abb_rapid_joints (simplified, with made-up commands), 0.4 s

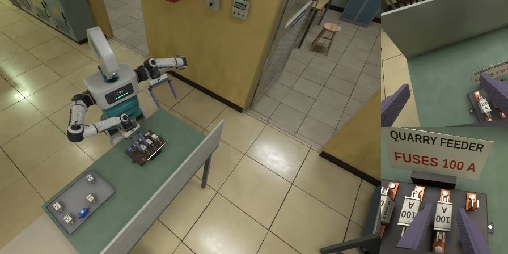R joints 102 26 -113 128 -129 72 101, 444 -52 76, 55 12 -83, 20 -98 -1, 46. L joints 116 50 -66 123 -89 106 71, 433 201 372, 61 0 -79, 0 -100 0, 128. Torso joints 399. Base. Camera 1267 -316 1358, -46 40 -79, 64 77 2
T_ROB_R: MoveAbsJ [101.9,26.4,-112.9,128.4,-128.7,72.3,100.9], v10, fine, tool0;
T_ROB_R: g_MoveTo 45.7;
T_ROB_L: MoveAbsJ [115.5,50.3,-66.3,123.2,-89.0,106.0,71.2], v10, fine, tool0;
T_ROB_L: g_MoveTo 128.0;
Set_torso [399.3];
Set_base [0.0,0.0,0.0];

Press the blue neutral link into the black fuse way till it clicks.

T_ROB_R: MoveAbsJ [107.8,33.9,-111.4,130.6,-121.6,75.1,100.9], v200, fine, tool0;
T_ROB_L: MoveAbsJ [115.6,50.2,-66.3,123.1,-89.0,106.1,71.1], v10, fine, tool0;
